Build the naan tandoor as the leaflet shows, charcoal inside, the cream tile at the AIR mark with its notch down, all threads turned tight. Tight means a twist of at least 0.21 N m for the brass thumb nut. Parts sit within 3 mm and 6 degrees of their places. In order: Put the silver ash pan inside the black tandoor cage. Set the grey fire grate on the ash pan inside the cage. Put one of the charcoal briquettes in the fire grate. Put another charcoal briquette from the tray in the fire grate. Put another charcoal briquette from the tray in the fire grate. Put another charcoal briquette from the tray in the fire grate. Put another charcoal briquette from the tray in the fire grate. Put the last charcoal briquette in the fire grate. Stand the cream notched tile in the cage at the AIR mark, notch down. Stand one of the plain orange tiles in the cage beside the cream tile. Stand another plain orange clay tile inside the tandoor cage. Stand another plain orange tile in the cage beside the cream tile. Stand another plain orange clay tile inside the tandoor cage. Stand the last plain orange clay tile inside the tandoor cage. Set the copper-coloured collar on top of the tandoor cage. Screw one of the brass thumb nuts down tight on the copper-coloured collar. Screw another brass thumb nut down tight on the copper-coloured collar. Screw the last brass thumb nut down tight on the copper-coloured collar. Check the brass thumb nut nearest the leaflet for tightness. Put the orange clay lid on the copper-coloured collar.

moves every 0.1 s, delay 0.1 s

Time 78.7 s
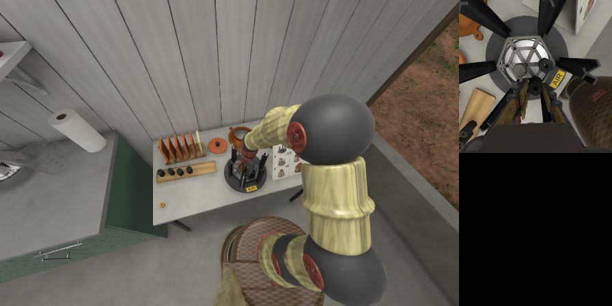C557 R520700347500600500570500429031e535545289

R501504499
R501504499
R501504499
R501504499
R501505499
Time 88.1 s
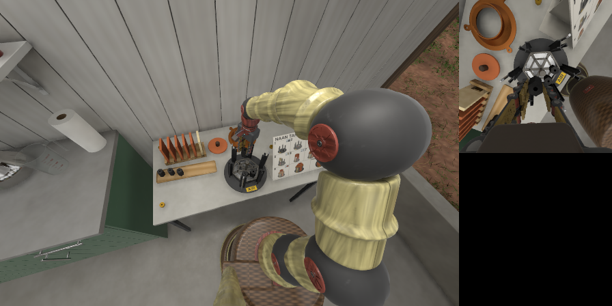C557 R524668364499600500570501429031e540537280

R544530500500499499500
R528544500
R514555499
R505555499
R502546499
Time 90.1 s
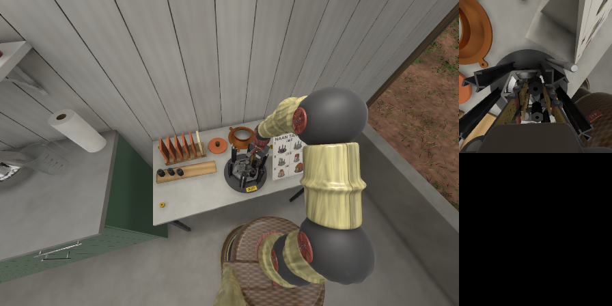C557 R536701364500600500571500430031e542549300

R501504499
R501505499
R501505499
R501504499
R501504499
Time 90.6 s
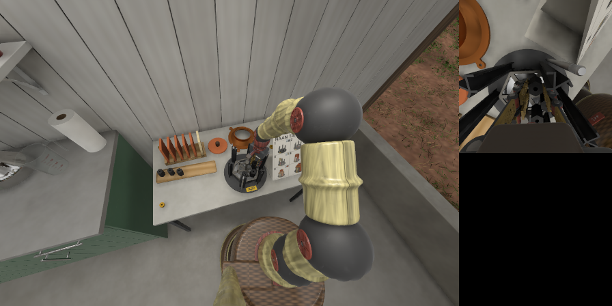C557 R536705364500600500571500430031e542551302

R501504499
R500504499
R501498499
hold
hold
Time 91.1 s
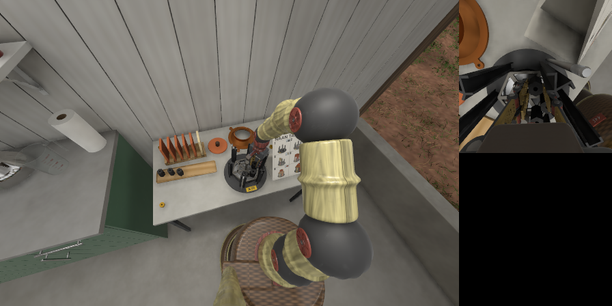C557 R536705364500600500571500430031e542551303

hold
hold
hold
R500498499500500500511
hold
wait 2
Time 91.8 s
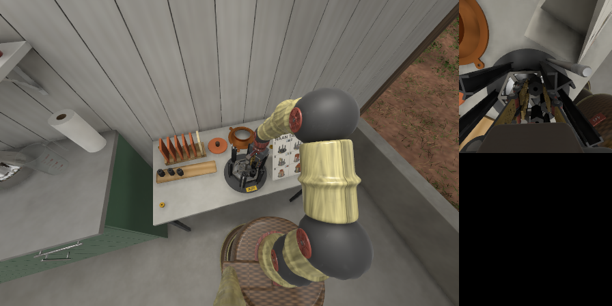C557 R536705364500600500571500430031e542551302

hold
hold
R501499499
hold
hold
hold
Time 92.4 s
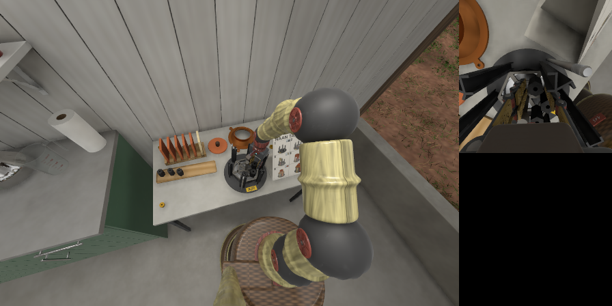C557 R536706364500600500571500430043e542552303

R501486499
R501473499
R501457500
R501449498
R501442500
R498443499
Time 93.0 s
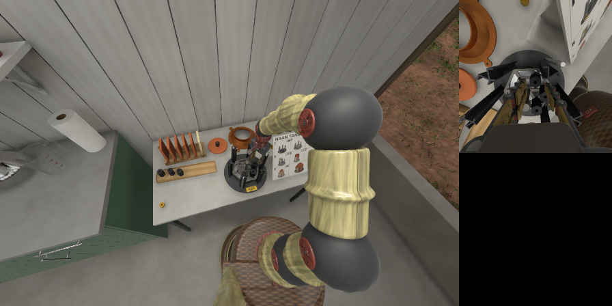C557 R536688364500600500571500430043e543542290

R485450499500504500500
R469461498499509500500
R454478497499512500500
R446493497499512500500
R443503496500513500500
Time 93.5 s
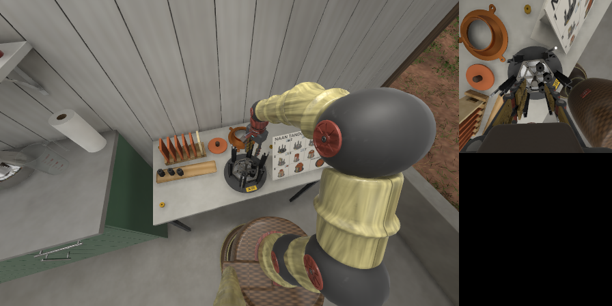C557 R523670364500600500562500422043e538537282

R443507496500514501500
R443509496500515501500
R444511496500515501500
R444512496500516501500
R444512496500516502500
